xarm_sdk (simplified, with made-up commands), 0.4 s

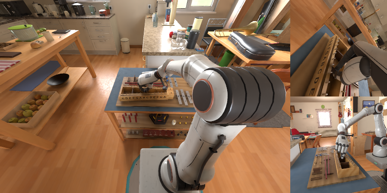R 575 165 806, 25 7 -97, 8 99 9, 0, tips 21 55 176, 23 75 178, 9 64 89, -14 61 79, -31 59 72. Base. Head 0 48. Camera 20 157 1349, 67 0 -74, 0 -100 0
arm.set_servo_cartesian([574.6, 164.6, 805.8, 174.7, 14.3, 174.0])
arm.set_gripper_position(0)
arm.move_thumb(20.8, 54.9, 176.1)
arm.move_index(23.3, 75.0, 178.0)
arm.move_middle(8.8, 64.0, 88.8)
arm.move_ring(-14.2, 61.2, 79.2)
arm.move_little(-31.2, 59.3, 71.9)
base.move(0.0, 0.0, 0.0)
head.move(0.1, 47.9)

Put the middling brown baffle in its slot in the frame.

arm.set_servo_cartesian([574.9, 164.8, 802.7, 174.7, 14.3, 174.0])
arm.set_gripper_position(2)
arm.move_thumb(20.8, 54.1, 176.0)
arm.move_index(23.3, 76.2, 178.1)
arm.move_middle(8.8, 64.0, 88.6)
arm.move_ring(-14.5, 61.6, 78.9)
arm.move_little(-30.5, 59.3, 71.9)
base.move(-0.1, -0.1, 0.0)
head.move(0.2, 48.0)
